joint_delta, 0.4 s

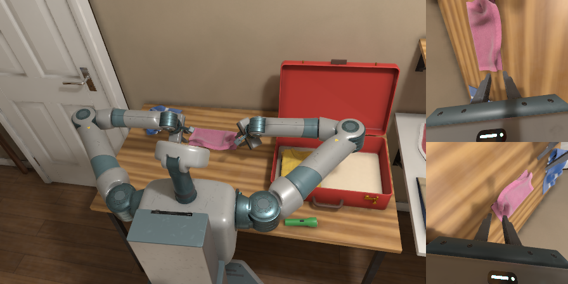R joints 98 47 -97 132 64 -62 -35, 571 -102 846, 47 37 -80, 63 50 60, 31. L joints 101 42 -97 131 66 -83 -3, 583 160 847, 50 -3 -87, -86 7 -50, 34. Torso joints 523. Base. Camera -574 -287 2050, 67 18 -72, 15 -98 -11

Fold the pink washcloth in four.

R466548483438584666212500 B500500500
